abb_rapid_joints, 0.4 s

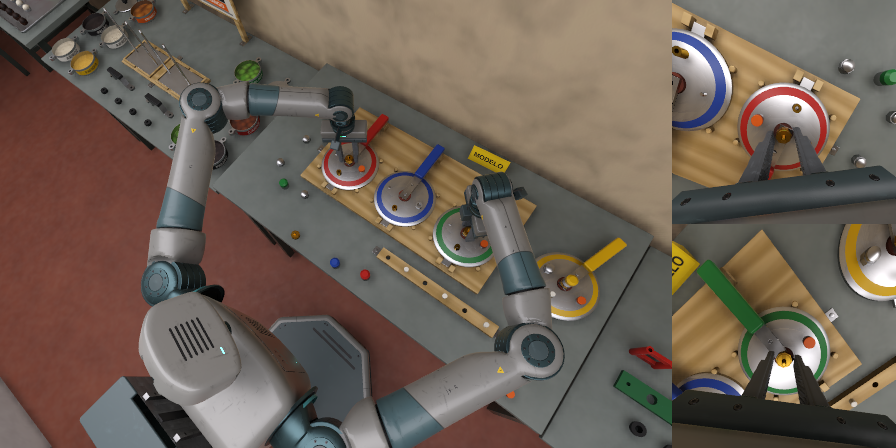R joints 89 27 -86 79 -92 93 -85, 704 -158 911, 0 0 -100, -68 -73 0, 36. L joints 105 39 -112 89 -78 78 85, 667 271 911, 0 0 -100, -62 78 0, 36. Torso joints 641. Base. Camera 254 -238 1961, 19 34 -92, 68 -72 -12
T_ROB_R: MoveAbsJ [89.3,27.0,-86.0,79.4,-91.7,93.1,-84.6], vmax, fine, tool0;
T_ROB_R: g_MoveTo 35.9;
T_ROB_L: MoveAbsJ [105.0,39.4,-111.9,89.5,-78.3,78.2,85.3], vmax, fine, tool0;
T_ROB_L: g_MoveTo 35.9;
Set_torso [641.3];
Set_base [0.0,0.0,0.0];

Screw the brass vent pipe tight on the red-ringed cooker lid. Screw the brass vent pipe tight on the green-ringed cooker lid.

T_ROB_R: MoveAbsJ [89.3,27.0,-86.1,79.5,-91.6,93.1,-109.4], vmax, fine, tool0;
T_ROB_L: MoveAbsJ [105.8,39.1,-113.1,89.2,-77.3,77.5,109.7], vmax, fine, tool0;
Set_base [-0.2,0.0,0.0];
